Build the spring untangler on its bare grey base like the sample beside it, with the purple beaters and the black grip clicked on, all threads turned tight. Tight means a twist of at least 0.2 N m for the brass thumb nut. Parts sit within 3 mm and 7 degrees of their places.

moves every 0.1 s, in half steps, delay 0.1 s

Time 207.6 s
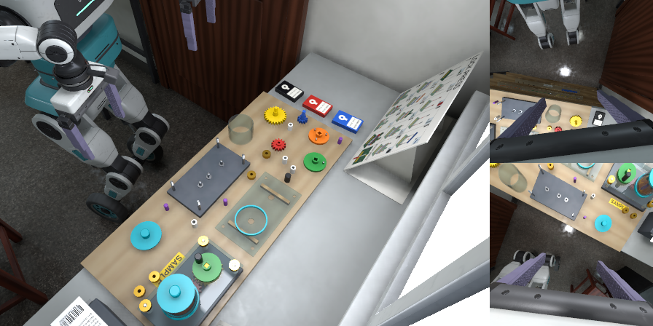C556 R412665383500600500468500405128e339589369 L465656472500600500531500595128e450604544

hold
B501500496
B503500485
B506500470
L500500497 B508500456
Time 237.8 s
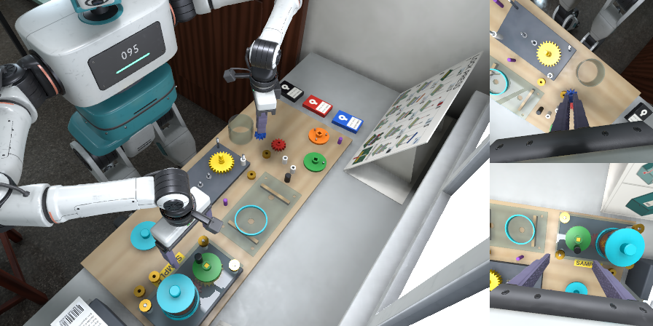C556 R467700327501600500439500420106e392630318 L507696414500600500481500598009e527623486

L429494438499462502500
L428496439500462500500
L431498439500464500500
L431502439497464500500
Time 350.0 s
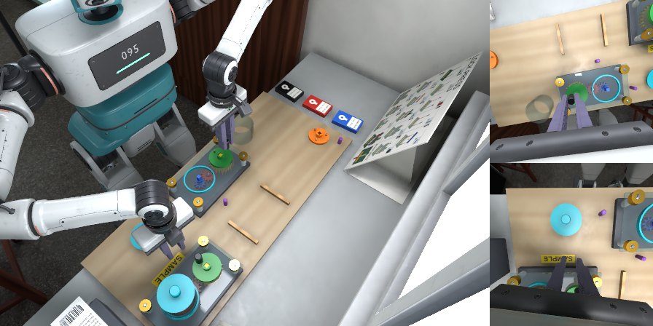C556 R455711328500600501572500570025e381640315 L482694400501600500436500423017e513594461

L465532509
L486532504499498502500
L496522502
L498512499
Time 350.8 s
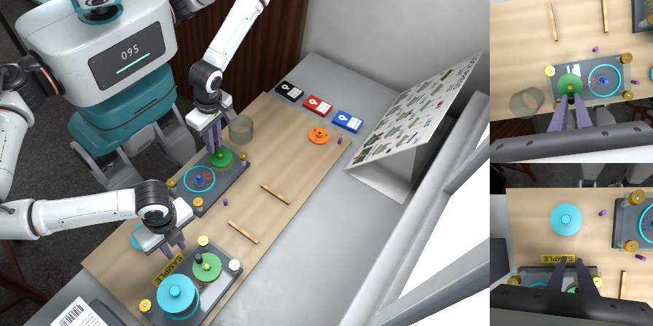C556 R455711328500600501572500570025e381640315 L475702402500600500439500421017e511595455

L499510502497500495500
L499506502
L500502500498500499500
hold
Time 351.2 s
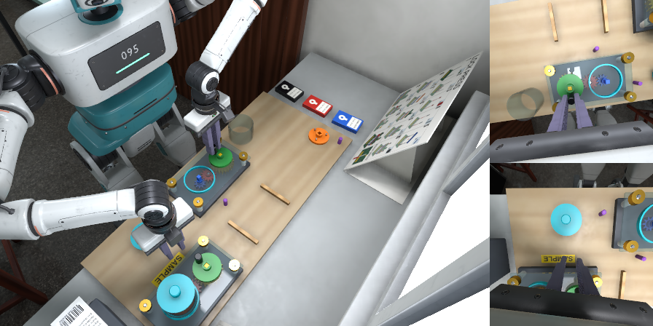C556 R455711328500600501572500570025e381640315 L475704402503600498439500421017e509594454

hold
L500510500498500499500
L500518500497500497500
L500524500
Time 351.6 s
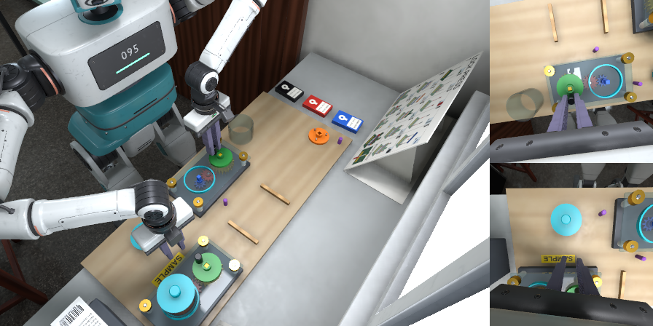C556 R455711328500600500572500570025e381640315 L475704402504600497439500421017e509594454

L502528501
L502528501
hold
L502518501
L502506501505500504500
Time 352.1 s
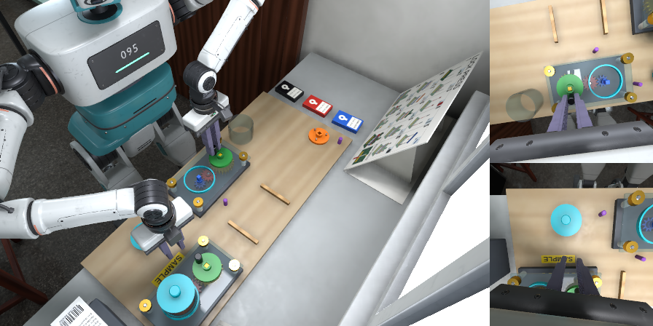C556 R455711328500600500572500570025e381640315 L475705402505600496439500421017e509593453

L502498501506500508500
L502492501506500508500
L500488500503500505500
L498488499
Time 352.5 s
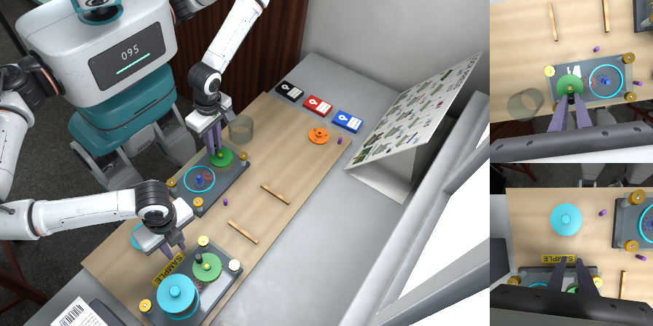C556 R455711328500600501572500570025e381640315 L475704402501600499439500421017e510595454

hold
hold
hold
L500506500
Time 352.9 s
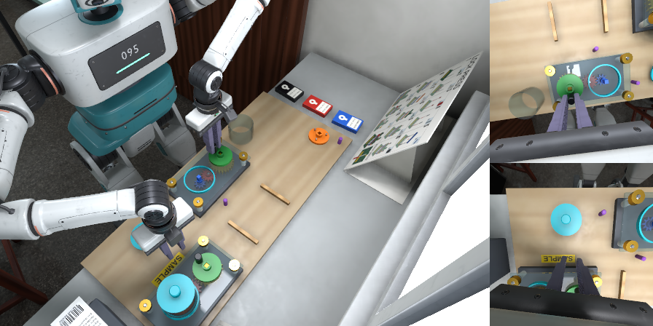C556 R455711328500600501572500570025e381640315 L475702402500600500439500421017e511595455

L500510500
L500512500
L500510500500500500512
hold
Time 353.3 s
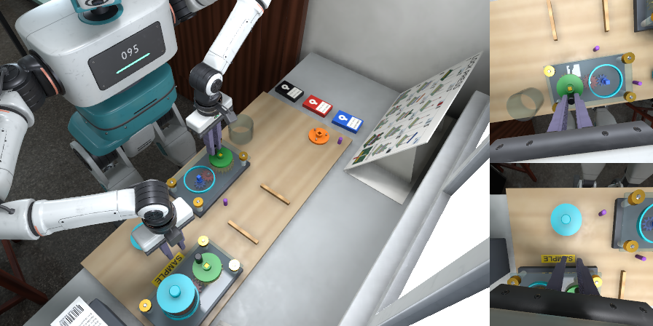C556 R455711328500600501572500570025e381640315 L475704402500600500439500421017e511596454

hold
hold
L500498500
L500484500
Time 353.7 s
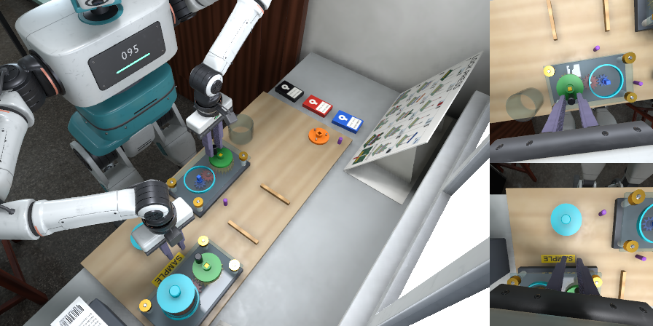C556 R455711328500600501572500570025e381640315 L475705402500600500439500421029e511596454

L500466500
L503446503500502500500
L510436504500506500504
L540448512502520501500
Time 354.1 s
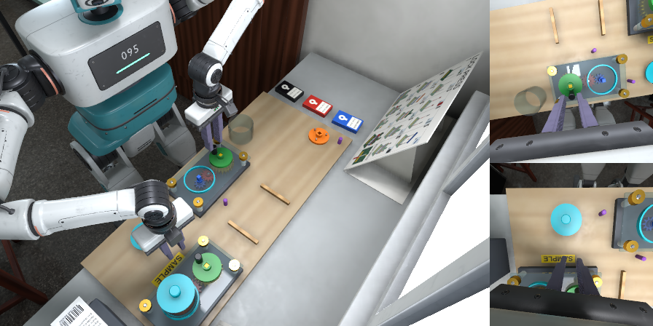C556 R455711328500600501572500570025e381640315 L476695403500600499438499422029e511593458

L571466522502536501500
L590486531500544500500e529524570
L597500532501548498500e526528568
L598508533501550498500e525536562
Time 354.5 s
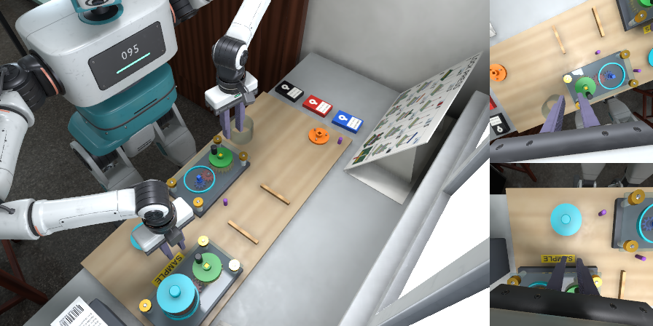C556 R455711328500600501572500570025e381640315 L492689408500600499419499442033e516595472

L598512533501550498500e522540560
L598516533501550498500e518538553
L597520532501550498500e514536544
L598524531498550499500e511534539
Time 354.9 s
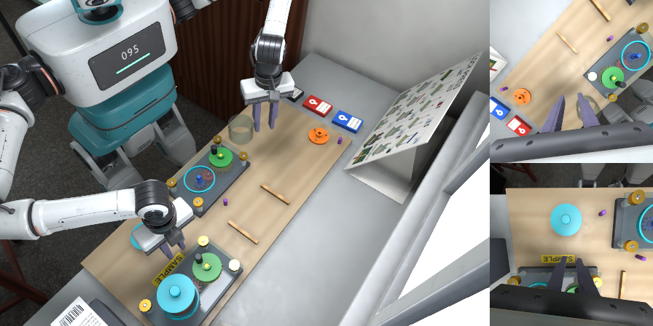C556 R455711328500600501572500570025e381640315 L514692415499600500403499476033e521604486

L597528532498550499500
L595530531500550497500
L594532529501550498500e511546518
L591536530501548498500
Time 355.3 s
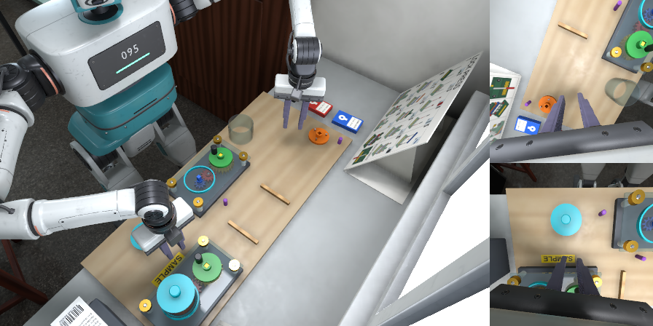C556 R455711328500600501572500570025e381640315 L535698421500600500401500514033e523612493

L588542530500544497500
L575544524498538499500
L558544519500530500500
L535536509501520498500
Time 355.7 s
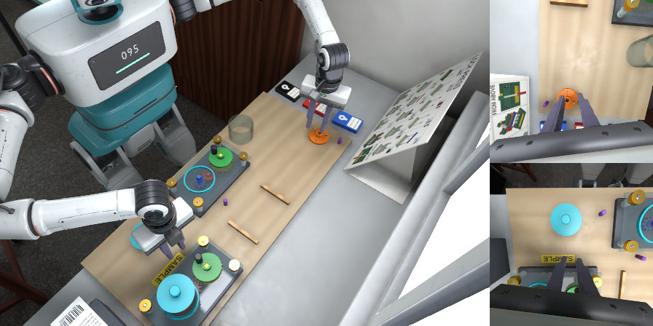C556 R455711328500600501572500570025e381640315 L553708427499600500410499544033e525621495

L514526502
L504512501500502497500
hold
L500500500
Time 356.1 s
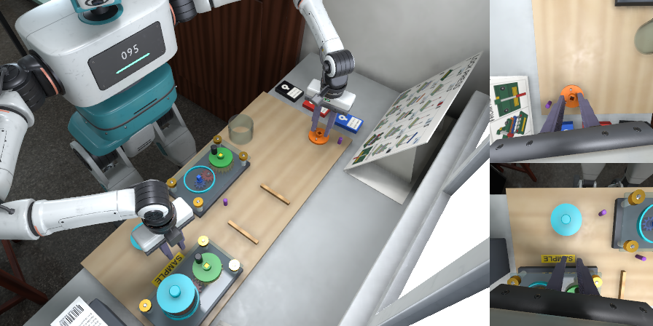C556 R455711328500600501572500570025e381640315 L557712428500600500413500549033e526624493

hold
L498502499
L498508499
L497516497
L498522499
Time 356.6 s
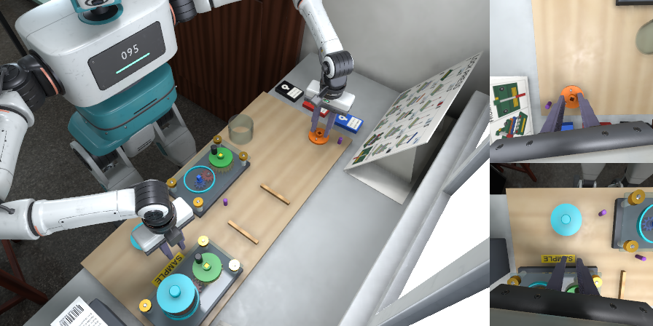C556 R455711328500600501572500570025e381640315 L556714428500600500413500549033e526624493

L499520502
L500514500
L500510500499500502468
L500506500
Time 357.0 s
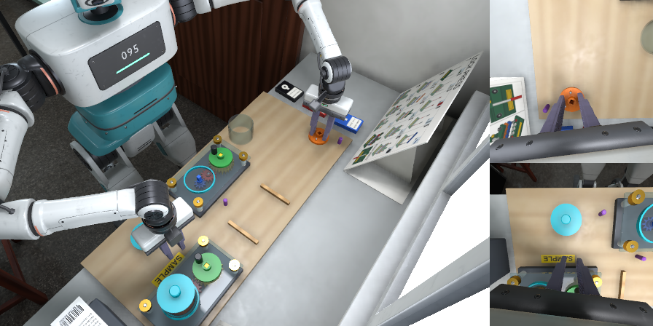C556 R455711328500600501572500570025e381640315 L556718428500600500413500549033e527625492

hold
hold
hold
hold
L500496500
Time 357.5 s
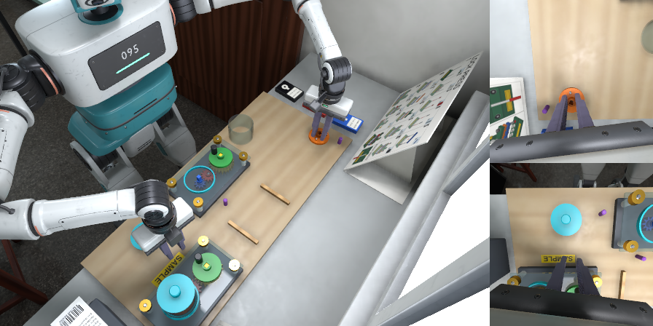C556 R455711328500600501572500570025e381640315 L556718428500600500413500549020e527626492

L498484499501498498500
L491468495501494498500
L468452482500480500500
L443444468499464502500e495466493
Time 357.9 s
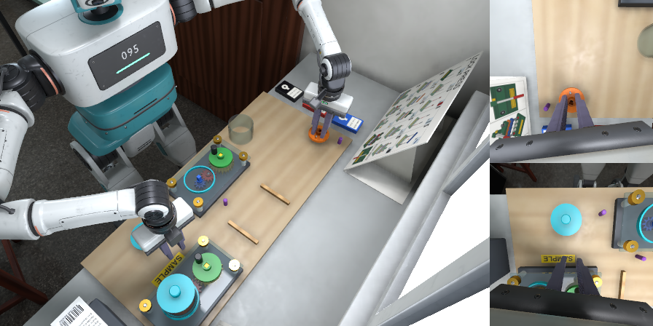C556 R455711328500600501572500570025e381640315 L554713427500600500411500545020e526624493

L425450458500454500500
L416460453502448501500
L413466450500444503500
L413470450499442502500
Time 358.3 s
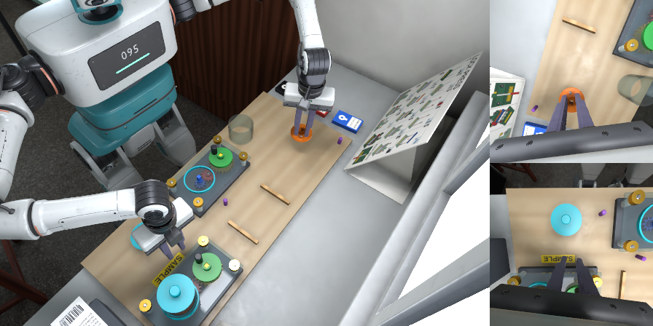C556 R455711328500600501572500570025e381640315 L537703418500600500401500511020e525617490

L410476450500442500500e493468457
L409478449500442500500e490464448
L410482450499442502500e488468444
L412482449499442502500e486470440
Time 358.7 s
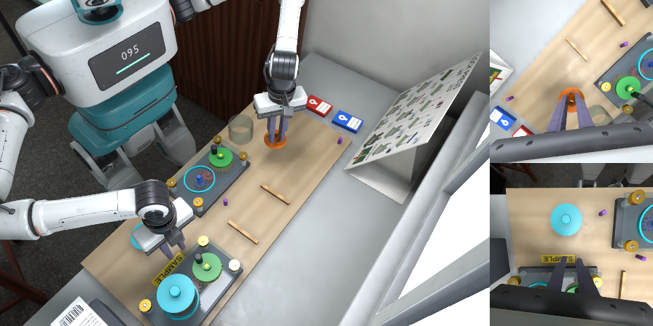C556 R455711328500600501572500570025e381640315 L517697407501600500406501467020e524610480

L410486448499442502500e482472433
L409488449499440502500e474470429
L409490449499440502500
L409492449500442500500
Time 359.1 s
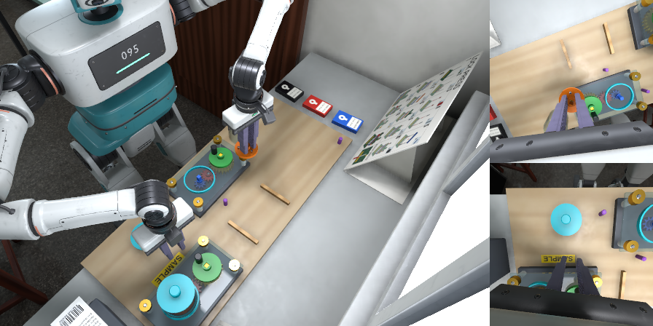C556 R455711328500600501572500570025e381640315 L497694396500600500429500429020e519603466

L410496448500442500500
L410500448499440502500
L415508452499444502500
L425516458499452502500
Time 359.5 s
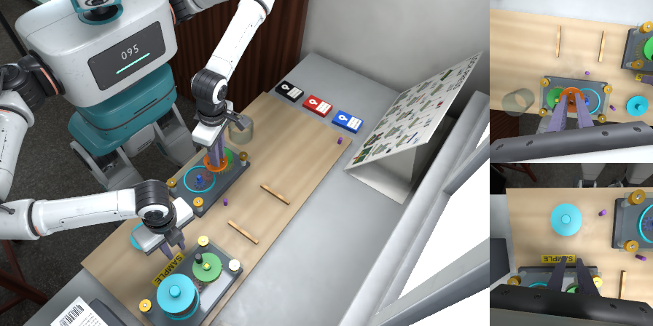C556 R455711328500600500572500570025e381640315 L477694384500600500467500406020e509598448

L450526472499466502500
L477534487499482502500
L491528495
L498516499
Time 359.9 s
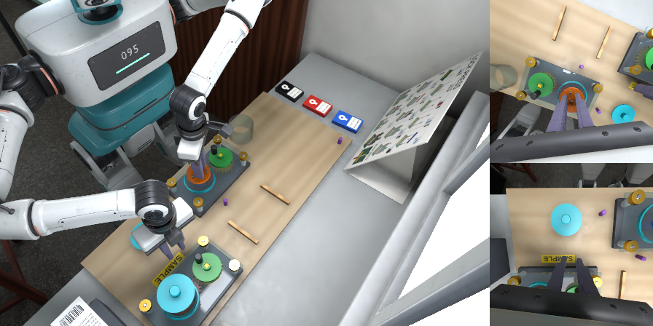C556 R455711328500600500572500570025e381640315 L467700379500600500488500401020e502599437

L500510500e494498495
L500508500e494498495
L500506500
L502506501
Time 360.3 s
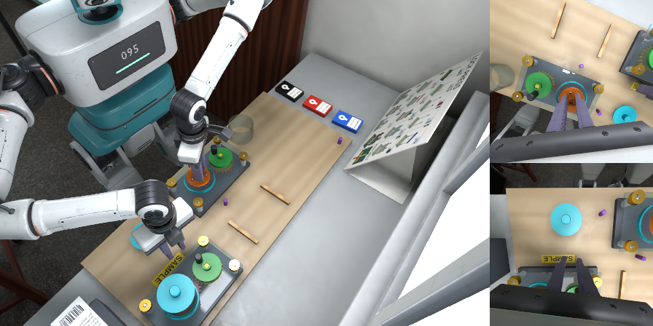C556 R455711328500600501572500570025e381640315 L467702379500600500488500401020e501599436

L502504501
hold
L500500500
hold
L500502500
L500508500
L500516500
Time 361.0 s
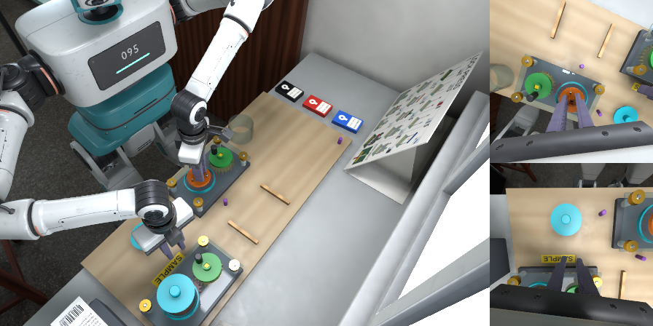C556 R455711328500600501572500570025e381640315 L467703379500600500488500401020e502600436

L500516500
L500512500500500500512
L500506500
hold
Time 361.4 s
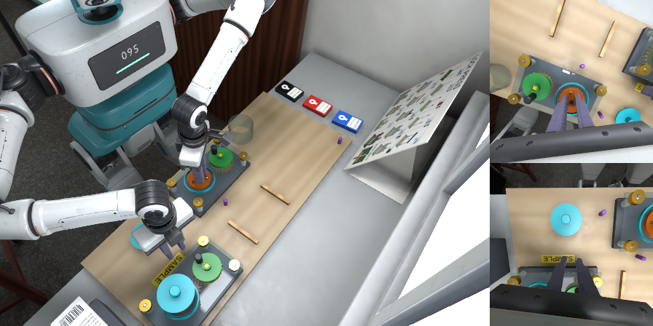C556 R455711328500600501572500570025e381640315 L467706379500600500488500401020e502601435

hold
hold
hold
hold
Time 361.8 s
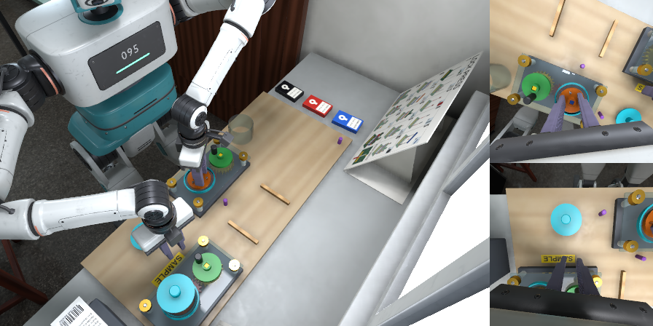C556 R455711328500600501572500570025e381640315 L467707379500600500488500401032e502601435

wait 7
L500498500
L500484500
L503468500500500500495
L512456505
R503500503 L525454511
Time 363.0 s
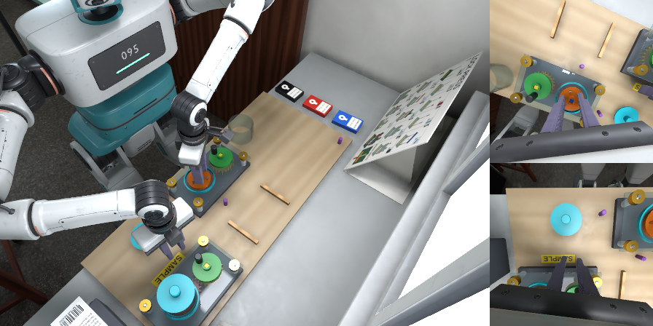C556 R455711328500600501572500570025e381640315 L468703379500600500488500401032e502600436

R509496514 L554462524
R520494528 L580476536
R539488553e552492511 L593488542
R554486572e572488518 L595494541
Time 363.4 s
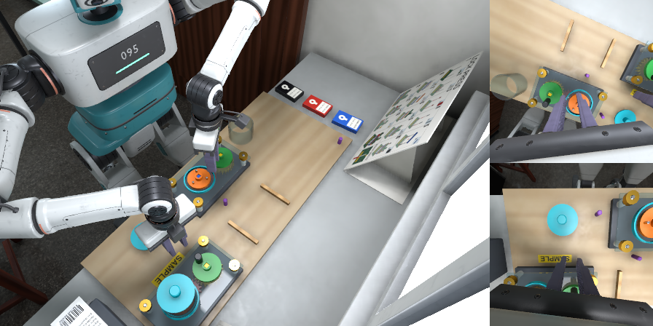C556 R457710331500600501572500570025e384640315 L479695384500600500488500401027e508597447

R559486581 L596498542
R561488585 L596502542
R564492585 L596504539
R562496584 L596506539
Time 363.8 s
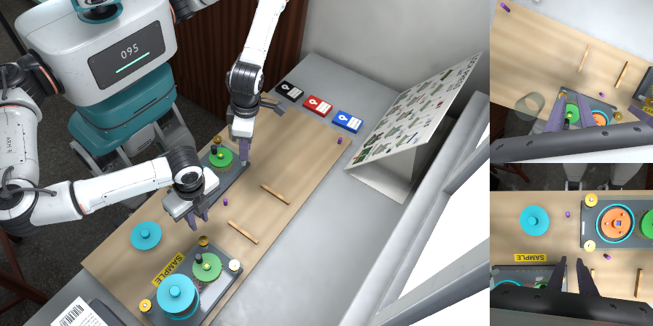C556 R470707348500600500572500570025e400638320 L500694393499600500488500401027e516599462

R554506574 L595508541e522530554
R545514561 L595508541e522538551
R528518538 L595512541
R514518518 L595512541
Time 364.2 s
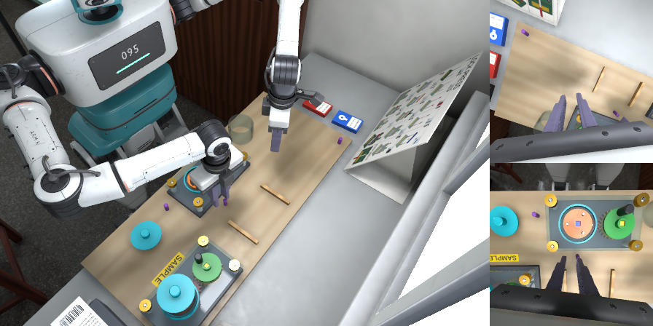C556 R482709364499600500572500570025e416639330 L522696402499600500488500401027e522606474

R503514505 L595514541e513532533
L593516539e513538528
R500500500 L595518541e510534519
L593520539
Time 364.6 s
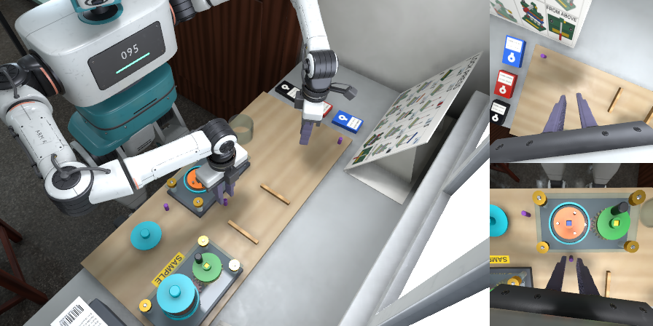C556 R484711367500600500572500570025e418641331 L543699411499600500488500401027e525613481

L592524538
L589528538
L577532533
L563532526
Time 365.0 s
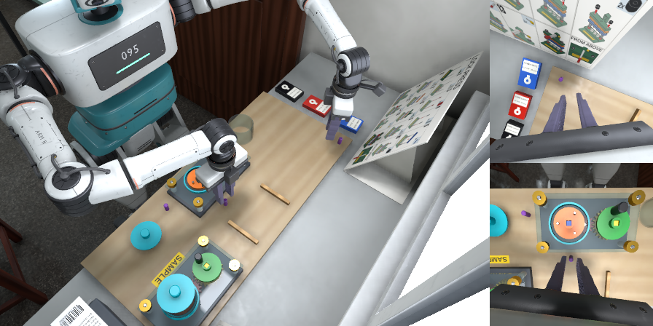C556 R484711367500600501572500570025e418641331 L564704420499600500488500401027e526620482

L539528513
L519522506
L506512502
hold
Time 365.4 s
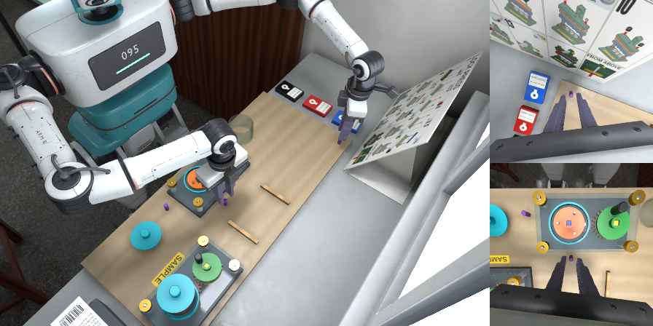C556 R484711367500600501572500570025e418641331 L573711424499600500488500401027e527625480

hold
hold
R500512500
R500522500
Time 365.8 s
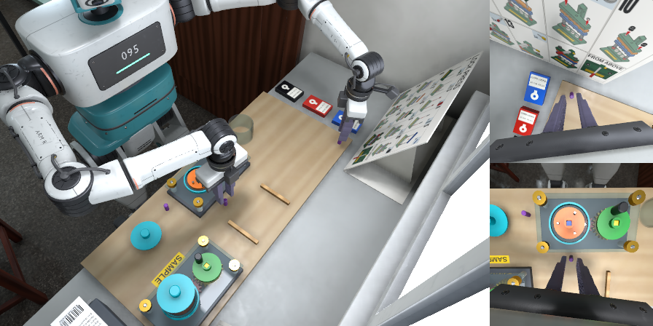C556 R484711367500600501572500570025e418641331 L573711424500600500488500401027e527625480

R500524500
R502522501
R502518501
R500514500
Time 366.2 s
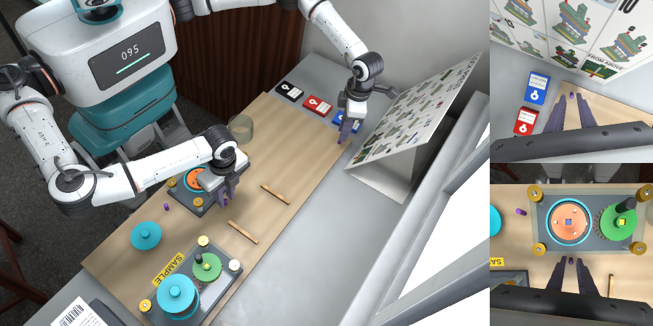C556 R484717367500600501572500570025e418643331 L573711424500600500488500401027e527625480

hold
hold
R500498500500500500474
hold
R500500500
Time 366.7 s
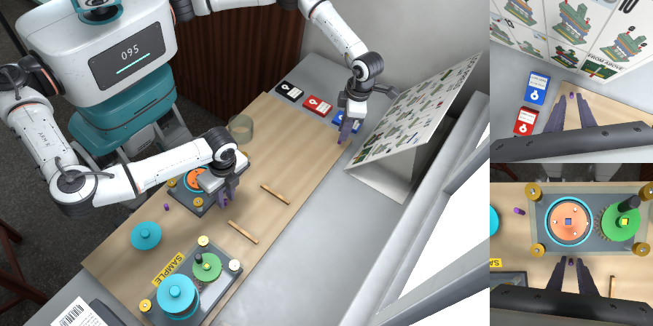C556 R484718367500600501572500570025e418644332 L573711424500600500488500401027e527625480

hold
hold
hold
R500498500
R500488500
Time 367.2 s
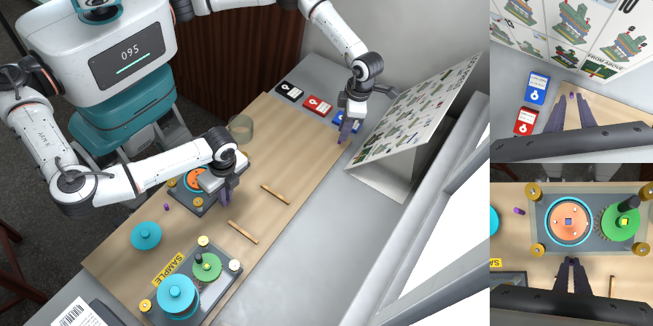C556 R484718367500600501572500570010e418644332 L573711424500600500488500401027e527625480

R500472500
R495450503500502500500
R488432511500506500500
R472428523499514502500
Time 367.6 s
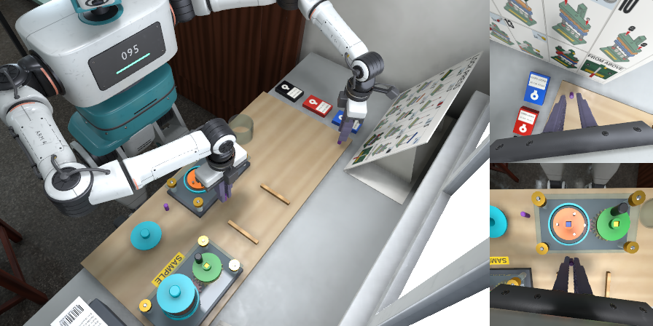C556 R484709367500600501573499569010e418641331 L573711424500600500488500401027e527625480

R454438537499522502500
R445454547500528500500e485468490
R439470551502530501500e487476491
R441488549502530501500
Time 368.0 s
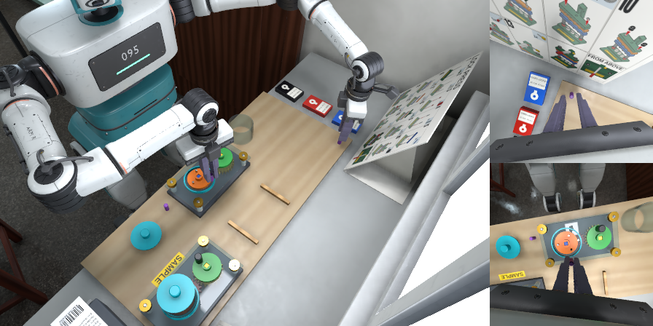C556 R473697376501600500584499555010e415633329 L573711424500600500488500401027e527626480

R449502543502526501500
R465516531502518501500
R483524517502510501500
R493522508
